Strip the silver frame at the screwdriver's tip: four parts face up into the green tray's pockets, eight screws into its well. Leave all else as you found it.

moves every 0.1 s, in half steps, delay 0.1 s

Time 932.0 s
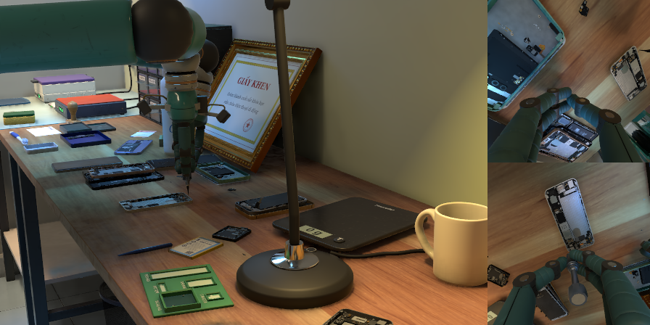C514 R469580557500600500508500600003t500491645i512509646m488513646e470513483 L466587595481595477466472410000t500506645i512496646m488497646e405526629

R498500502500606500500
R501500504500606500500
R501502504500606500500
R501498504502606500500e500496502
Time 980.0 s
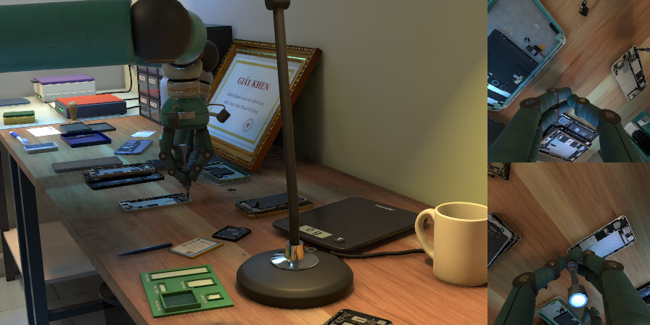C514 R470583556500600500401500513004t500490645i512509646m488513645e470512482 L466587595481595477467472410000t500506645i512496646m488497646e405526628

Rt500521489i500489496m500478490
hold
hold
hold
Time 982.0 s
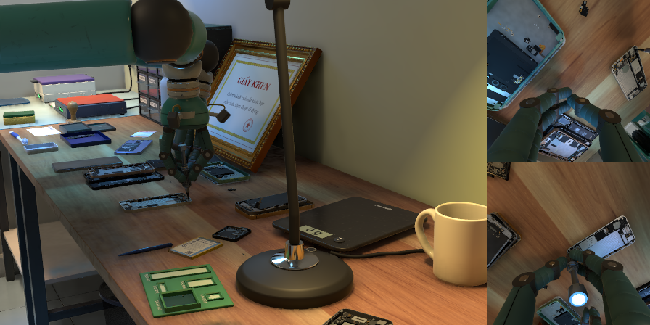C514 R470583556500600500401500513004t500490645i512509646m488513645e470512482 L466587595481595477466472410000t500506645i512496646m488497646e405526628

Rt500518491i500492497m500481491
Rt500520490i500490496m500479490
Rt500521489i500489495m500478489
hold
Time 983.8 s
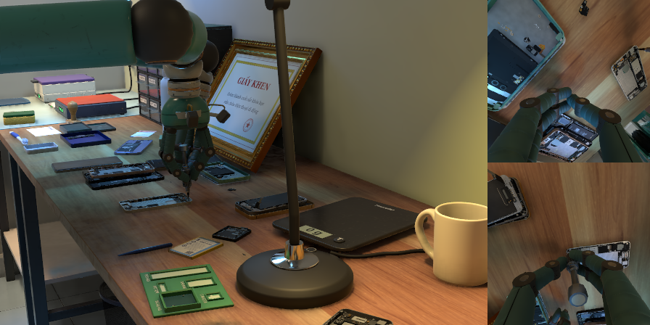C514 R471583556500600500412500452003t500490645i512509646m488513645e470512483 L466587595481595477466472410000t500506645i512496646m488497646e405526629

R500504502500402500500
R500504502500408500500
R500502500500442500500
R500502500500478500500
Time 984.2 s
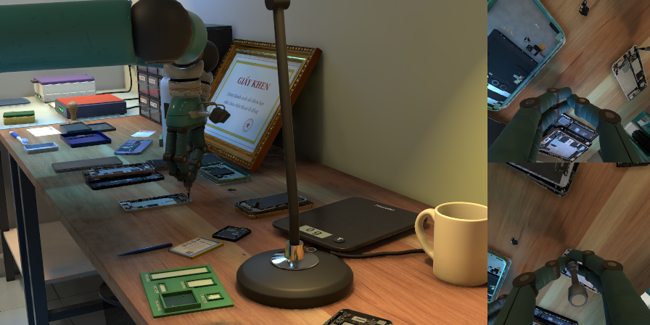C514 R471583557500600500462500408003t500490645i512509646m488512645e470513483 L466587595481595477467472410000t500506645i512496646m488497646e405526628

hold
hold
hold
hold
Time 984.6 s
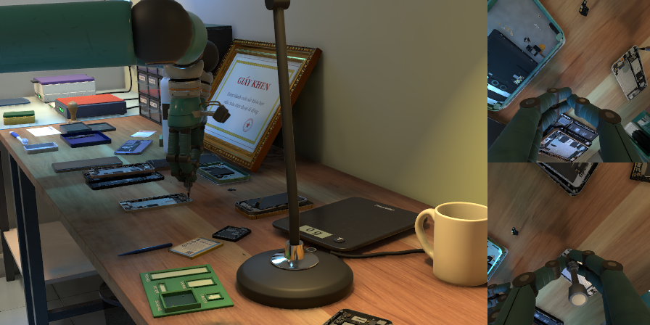C514 R471583556500600500466500406003t500490645i512509646m488512645e470513483 L466587595481595477466472410000t500506645i512496646m488497646e405526628

hold
hold
hold
hold
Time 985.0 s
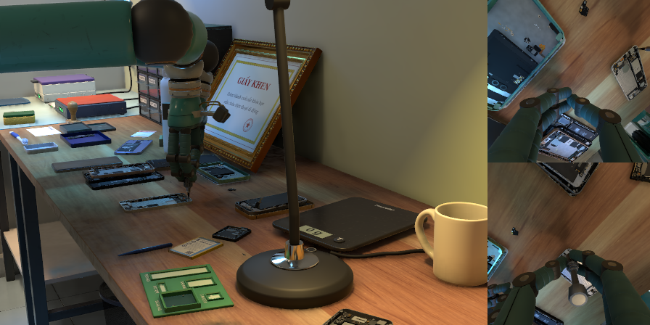C514 R471583556500600500466500406003t500490645i512509646m488512645e470513483 L466587595481595477466472410000t500506645i512496646m488497646e405526628

hold
hold
hold
hold
R500500500
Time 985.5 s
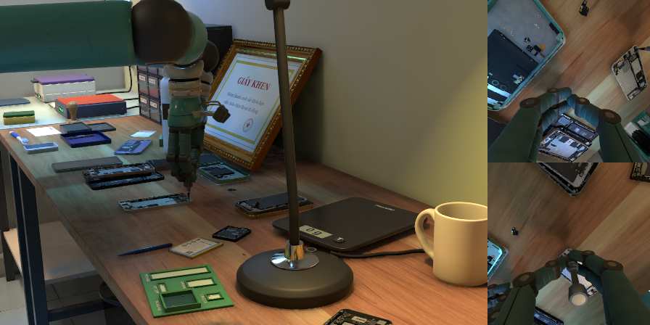C514 R471583556500600500466500406003t500490645i512509646m488513645e470513483 L466587595481595477467472410000t500506645i512496646m488497646e405526628

R500494500
R500486500
R500480502500508500500t500516492i500495498m500482492
R500486500500542500500t500514493m500483492e500486498
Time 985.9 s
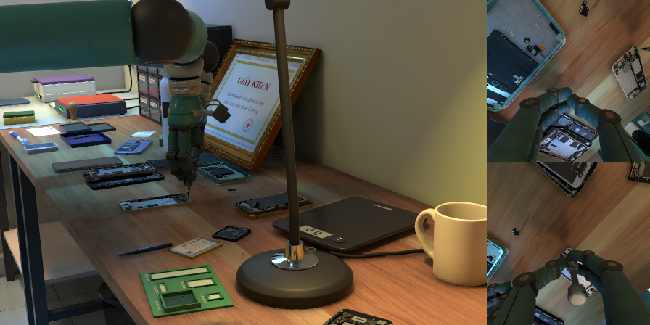C514 R471581556500600500465500406003t500490645i512509646m488513645e470512483 L466587595481595477467472410000t500506645i512496646m488497646e405526628

R500496498500580500500e500490500
R499500496500600500500m500483493
R500498498500604500500t500517492i500493498m500482492
R499500496500602500500t500519490i500491496m500480490
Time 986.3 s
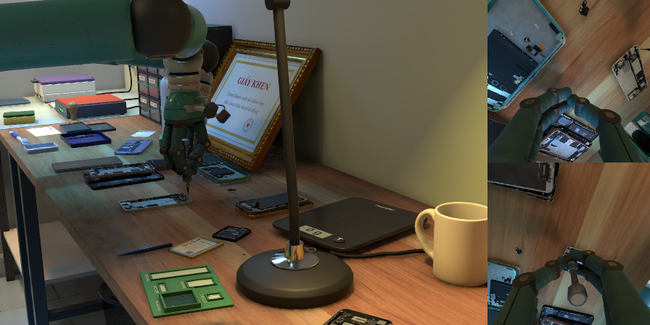C514 R471580556500600500419500441004t500490645i512509646m488513646e470511482 L466587595481595477466472410000t500506645i512496646m488497646e405526629

R497500496500602500500t500521488i500489495m500478489e500494498
R498500498500604500500
R498500500500604500500t500521489
R496502499500604500500e500496500
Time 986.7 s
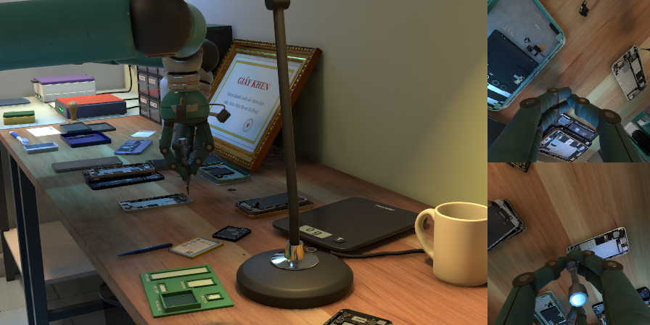C514 R470580556500600500401500513003t500491645i512509646m488513645e470510482 L466587595481595477467472410000t500506645i512496646m488497646e405526628

R496500499502602500500
R498498500502602500500
R498500500500604500500
R496500503500604500500e499492506
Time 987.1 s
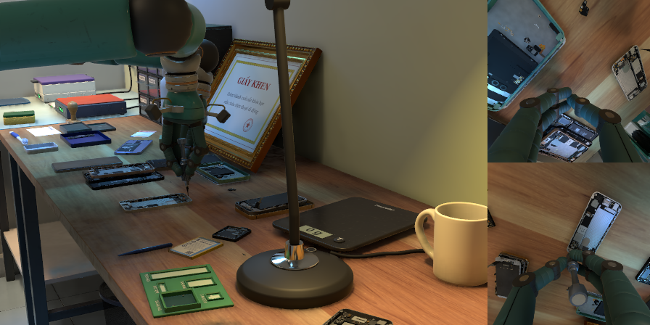C514 R470580555500600500437500577003t500491645i512509646m488513645e470510482 L466587595481595477466472410000t500506645i512496646m488497646e405526629

R496500503500604500500
R498500502500604500500
R498500502500596500500
R500498502502560500500
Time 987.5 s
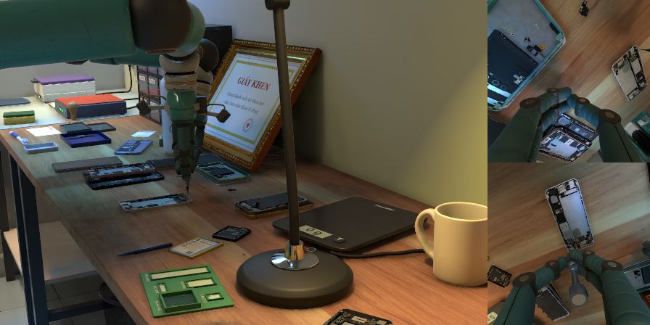C514 R469581556500600499508501600003t500491645i512509646m488513645e470509483 L466587595481595477467472410000t500506645i512496646m488497646e405526628

R500500500502522500500
R500500500500504500500t500518491i500492497m500480491
R500500500t500514493i500495498m500483492
hold
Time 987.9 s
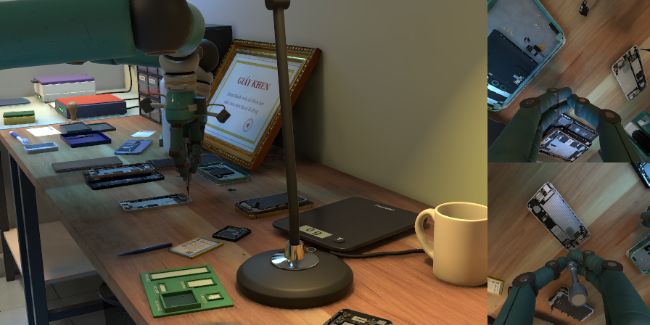C514 R469580556500600500526500597003t500490645i512509646m488513645e470509483 L466587595481595477466472410000t500506645i512496646m488497646e405526628

hold
hold
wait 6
R500500502500544500500e500494500
R500500502500586500500
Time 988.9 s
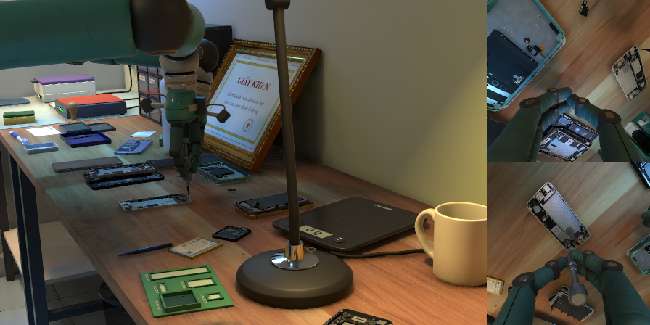C514 R469581556500600500537500593004t500490645i512509646m488513645e470509483 L466587595481595477466472410000t500506645i512496646m488497646e405526629

R501498504500604500500t500516492i500494497m500482492
R501498504502604500500t500518491i500492497m500481491e499494504
R500500502502604500500t500520490i500490496m500479490
R500500502500606500500t500521489i500489495m500478489
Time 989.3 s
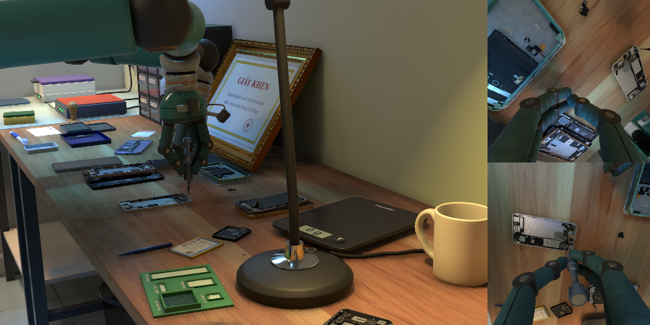C514 R469580557500600500591500542003t500490645i512509646m488513645e470508483 L466587595481595477466472410000t500506645i512496646m488497646e405526628

R500504502500606500500e500500502
R503500504502604500500
R502498502502604500500e499490504
R504498499500606500500
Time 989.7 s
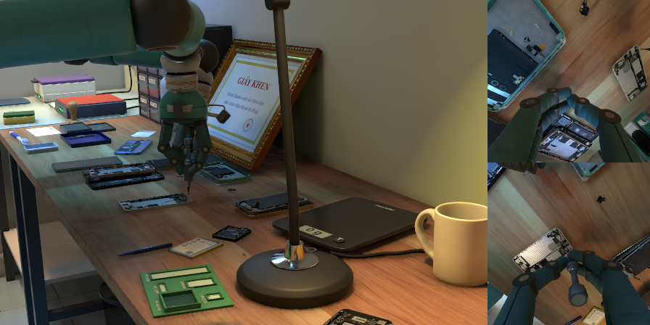C514 R470581557500600500597500476003t500490645i512509646m488513645e470508484 L466587595481595477467472410000t500506645i512496646m488497646e405526629

R504500499500606500500
R502504500500598500500
R502506500500562500500
R502510498
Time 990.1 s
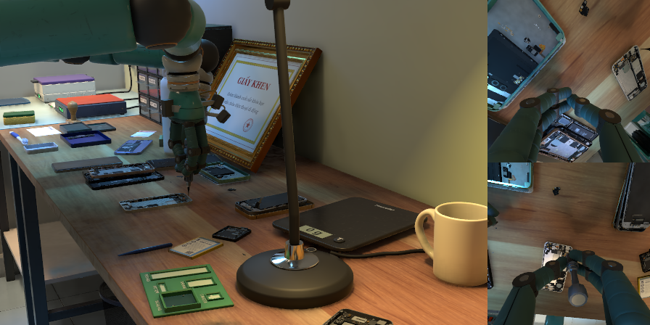C514 R470581557500600500557500418003t500490645i512509646m488513645e470507484 L466587595481595477467472410000t500506645i512496646m488497646e405526628

R502512498500504500500t500518491i500492497m500480491
R502510500t500514493i500495498m500483492
R500506500
R500504500
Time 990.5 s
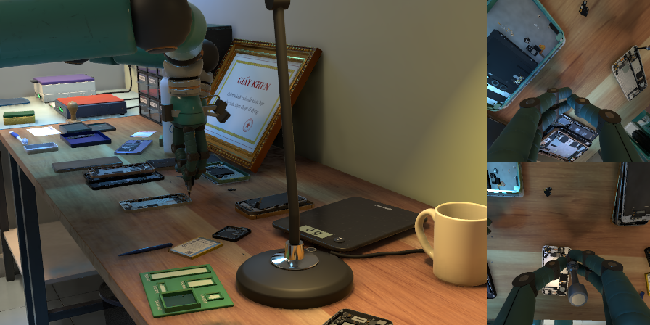C514 R470583557500600500553500415004t500490645i512509646m488513645e470509484 L466587595481595477466472410000t500506645i512496646m488497646e405526628

R500504500
R500504500
hold
Rt500517492i500493497m500481492
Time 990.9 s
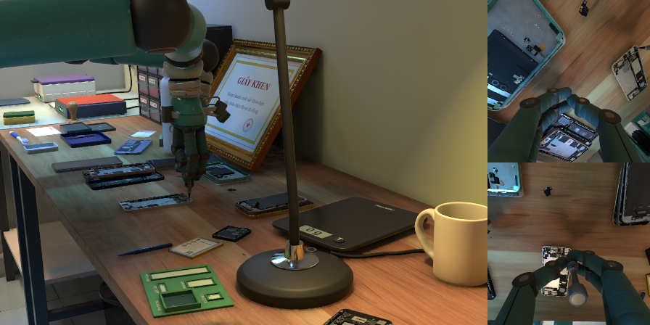C514 R470583557500600500553500415004t500490645i512509646m488513645e470509484 L466587595481595477466472410000t500506645i512496646m488497646e405526628

Rt500519490i500491496m500480490
Rt500521489i500489495m500478489
hold
hold
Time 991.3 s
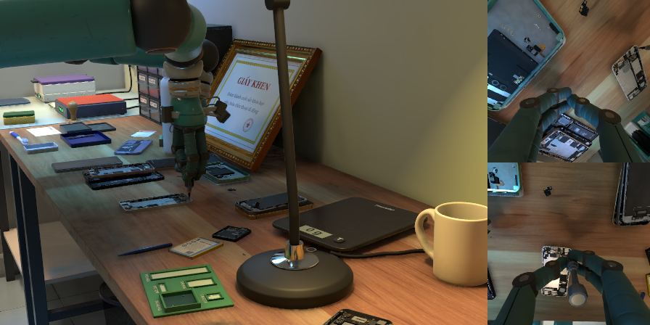C514 R470583557500600500553500415003t500490645i512509646m488513645e470509484 L466587595481595477467472410000t500506645i512496646m488497646e405526628

Ri500490496
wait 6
R500500500
R500496500
hold
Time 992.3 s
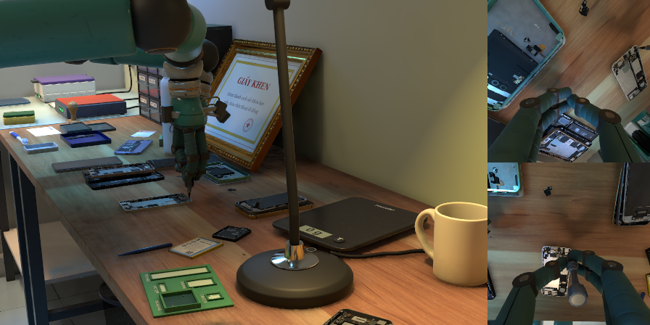C514 R470583557500600500553500415003t500490645i512509646m488513645e470509484 L466587595481595477467472410000t500506645i512496646m488497646e405526628

R498498500t500515493i500494498m500482492
R498502500t500514493i500495498m500483492
Rm500483493
R500504500
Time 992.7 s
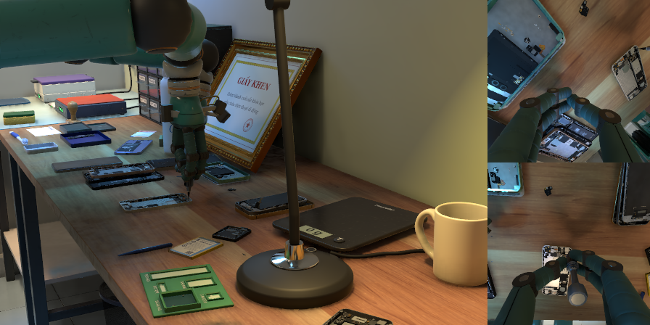C514 R470583557500600500553500415004t500490645i512509646m488513645e470509484 L466587595481595477466472410000t500506645i512496646m488497646e405526628

hold
R500504500
Rt500517492i500493497m500481492
Rt500519490i500491496m500480490
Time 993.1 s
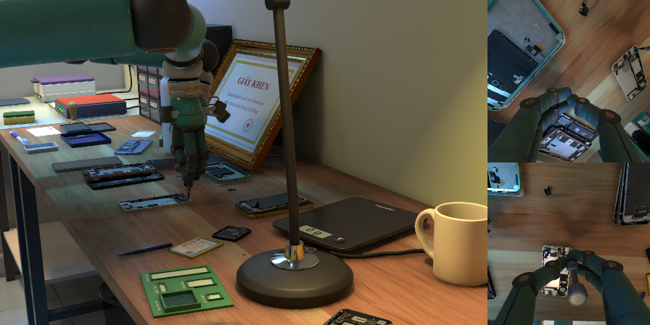C514 R470583557500600500553500415004t500490645i512509646m488513645e470509484 L466587595481595477466472410000t500506645i512496646m488497646e405526628

Rt500521489i500489495m500478489
hold
hold
hold
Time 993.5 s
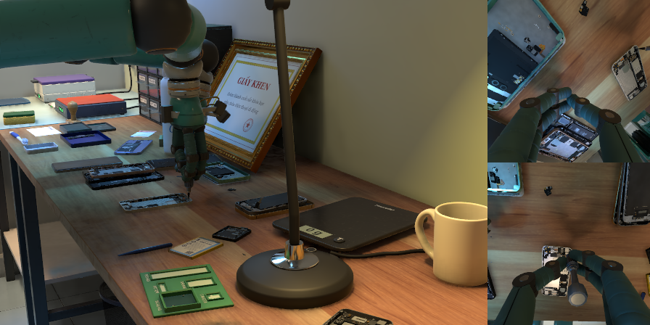C514 R470583557500600500553500415003t500490645i512509646m488513645e470509484 L466587595481595477467472410000t500506645i512496646m488497646e405526628

hold
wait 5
R500502500
R500500500
R500498500e500492498
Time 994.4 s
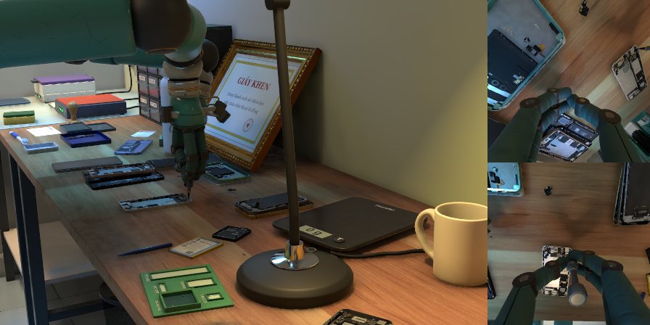C514 R470583557500600500553500415003t500490645i512509646m488512645e470509484 L466587595481595477466472410000t500506645i512496646m488497646e405526628

R500496500t500519491i500492497m500480491e500492498
Rt500514493i500495498m500483493e500496500
R502500502
R502504500
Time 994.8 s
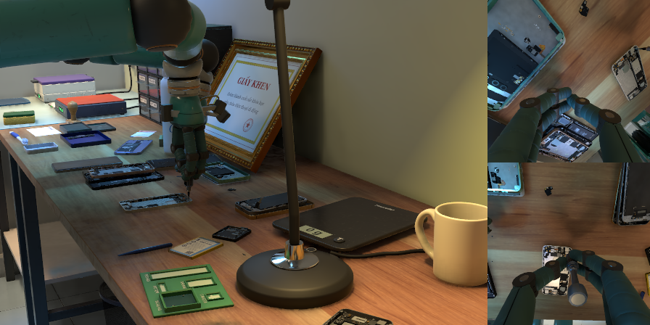C514 R470583557500600500553500415004t500490645i512509646m488513646e470508484 L466587595481595477466472410000t500506645i512496646m488497646e405526629

R500504500
R500504500
hold
Rt500516493i500494498m500482492
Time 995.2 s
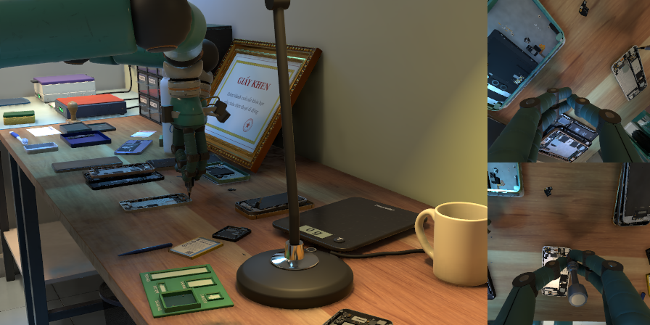C514 R470583557500600500553500415004t500490645i512509646m488513646e470508484 L466587595481595477466472410000t500506645i512496646m488497646e405526629

Rt500518491i500492497m500480491
Rt500520490i500490496m500479490
Rt500521489i500489495m500478489
hold
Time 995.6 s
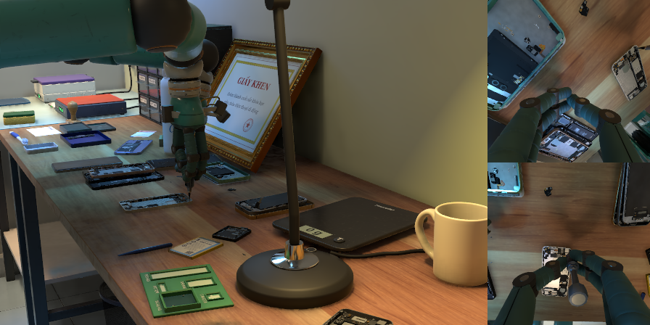C514 R470583557500600500553500415003t500491645i512509646m488513646e470508484 L466587595481595477467472410000t500506645i512496646m488497646e405526629

hold
hold
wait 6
R500498500
R498494500
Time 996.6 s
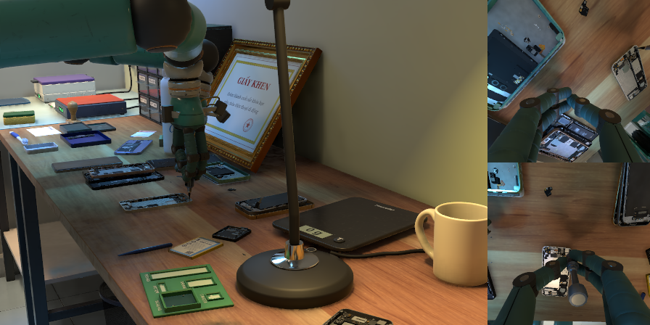C514 R470583557500600500553500415003t500491645i512509646m488513645e470508484 L466587595481595477466472410000t500506645i512496646m488497646e405526629

R500494500t500518491i500491497m500480491
Rt500514493i500495498m500483492
R500498500
R498500500
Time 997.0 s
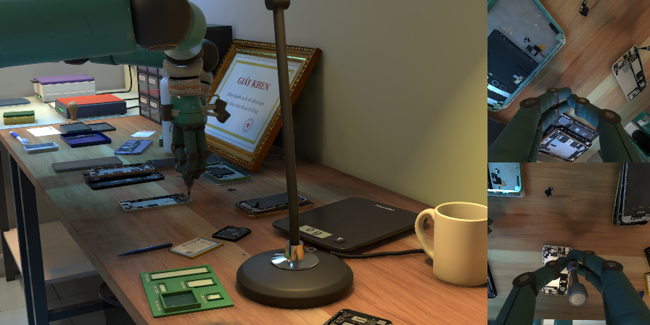C514 R470583557500600500553500415004t500490645i512509646m488513645e470508484 L466587595481595477466472410000t500506645i512496646m488497646e405526629

hold
R500504500
hold
R500504500
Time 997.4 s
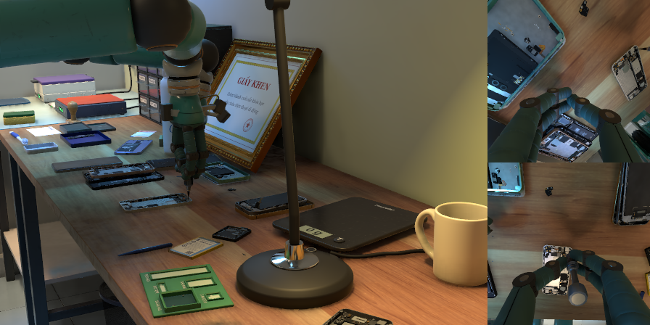C514 R470583557500600500553500415004t500490645i512509646m488513645e470508484 L466587595481595477466472410000t500506645i512496646m488497646e405526629

R500504500
R500504500
R500504500
hold
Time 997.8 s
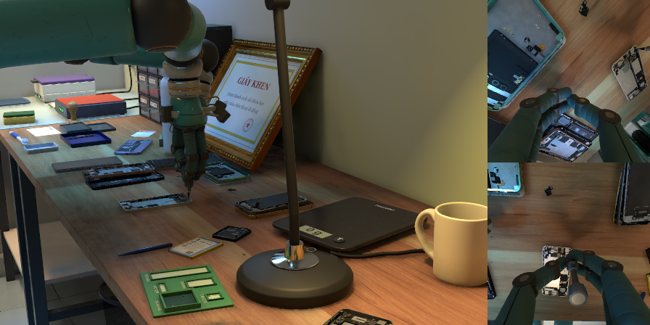C514 R470583557500600500553500415004t500490645i512509646m488513645e470508484 L466587595481595477466472410000t500506645i512496646m488497646e405526629

Rt500517492i500492497m500481492
Rt500519490i500491496m500480491
Rt500521489i500489495m500478490
hold
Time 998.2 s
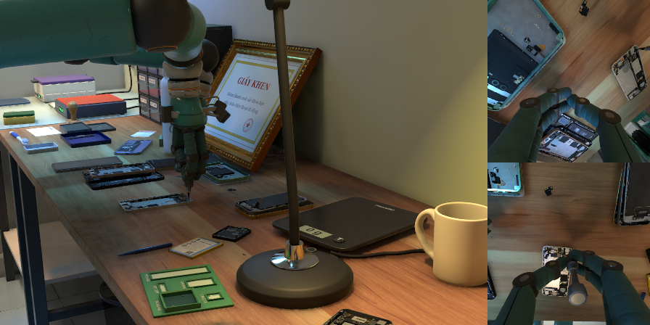C514 R470583557500600500553500415003t500491645i512509646m488513645e470508484 L466587595481595477467472410000t500506645i512496646m488497646e405526629

hold
hold
hold
hold
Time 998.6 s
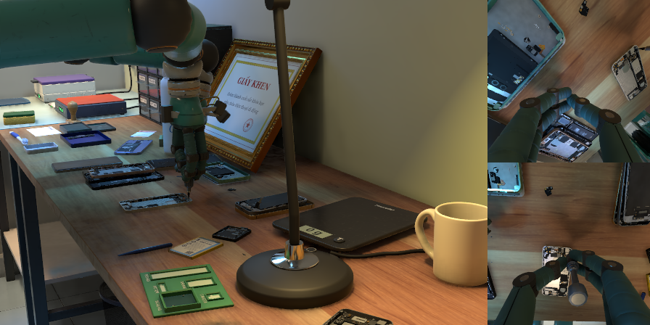C514 R470583557500600500553500415003t500491645i512509646m488513645e470508484 L466587595481595477466472410000t500506645i512496646m488497646e405526629

hold
hold
hold
hold
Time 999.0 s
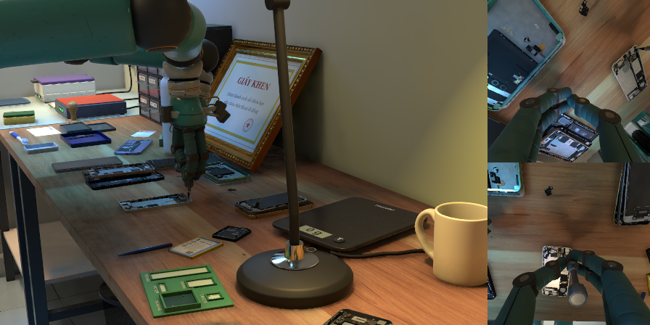C514 R470583557500600500553500415003t500491645i512509646m488513645e470508484 L466587595481595477466472410000t500506645i512496646m488497646e405526629

R500504500500470500500
R498504500500438500500
R498504500500416500500e500500500
R498504498500404500500
